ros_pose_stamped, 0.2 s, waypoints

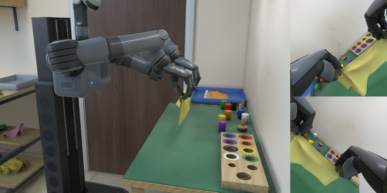R 557 -114 952, 13 1 -99, 98 13 13, 0, tips 17 46 120, 24 56 125, 6 56 124, -13 51 121. L 552 69 951, 12 0 -99, -99 3 -12, 0, tips 16 -48 120, 25 -58 124, 6 -58 124, -13 -53 121. Base. Camera 741 -1118 1220, -31 91 -26, 95 32 -1
right_pose: {position: {x: 0.5570, y: -0.1143, z: 0.9519}, orientation: {x: 0.658, y: 0.751, z: 0.047, w: 0.046}}
right_gripper: {position: 0.0000}
right_thumb: {thumb_x: 0.0165, thumb_y: 0.0461, thumb_z: 0.1203}
right_index: {index_x: 0.0243, index_y: 0.0564, index_z: 0.1247}
right_middle: {middle_x: 0.0056, middle_y: 0.0562, middle_z: 0.1235}
right_ring: {ring_x: -0.0129, ring_y: 0.0507, ring_z: 0.1210}
left_pose: {position: {x: 0.5522, y: 0.0693, z: 0.9510}, orientation: {x: -0.696, y: 0.715, z: -0.044, w: 0.043}}
left_gripper: {position: 0.0000}
left_thumb: {thumb_x: 0.0164, thumb_y: -0.0475, thumb_z: 0.1198}
left_index: {index_x: 0.0245, index_y: -0.0585, index_z: 0.1242}
left_middle: {middle_x: 0.0056, middle_y: -0.0584, middle_z: 0.1237}
left_ring: {ring_x: -0.0131, ring_y: -0.0532, ring_z: 0.1210}
base: {forward: 0.0000, left: 0.0000, turn_left: 0.000}

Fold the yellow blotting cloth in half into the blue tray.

right_pose: {position: {x: 0.5565, y: -0.1142, z: 0.9621}, orientation: {x: 0.658, y: 0.750, z: 0.051, w: 0.046}}
right_thumb: {thumb_x: 0.0227, thumb_y: 0.0761, thumb_z: 0.1021}
right_index: {index_x: 0.0224, index_y: 0.0328, index_z: 0.1134}
right_middle: {middle_x: 0.0056, middle_y: 0.0455, middle_z: 0.1183}
right_ring: {ring_x: -0.0130, ring_y: 0.0506, ring_z: 0.1211}
left_pose: {position: {x: 0.5522, y: 0.0696, z: 0.9615}, orientation: {x: -0.696, y: 0.715, z: -0.044, w: 0.045}}
left_thumb: {thumb_x: 0.0225, thumb_y: -0.0754, thumb_z: 0.1027}
left_index: {index_x: 0.0225, index_y: -0.0362, index_z: 0.1137}
left_middle: {middle_x: 0.0056, middle_y: -0.0474, middle_z: 0.1186}
left_ring: {ring_x: -0.0132, ring_y: -0.0532, ring_z: 0.1210}
